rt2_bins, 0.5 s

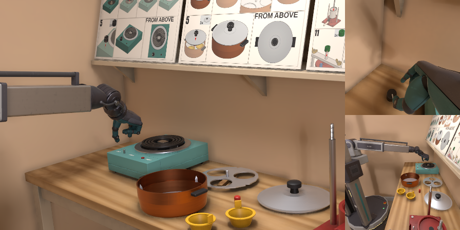R 571 -711 72, 41 10 -91, 37 -93 7, 21, tips 16 19 122, 16 73 123, 6 36 86, -9 31 78, -18 32 70. Base. Camera -1129 -259 520, 91 -34 -22, -36 -93 -8

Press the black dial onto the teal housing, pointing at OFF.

0 139 131 112 138 133 134 188 127 121 129 127 138 129 128 129 131 127 129 130 127 128 130 128 128 128
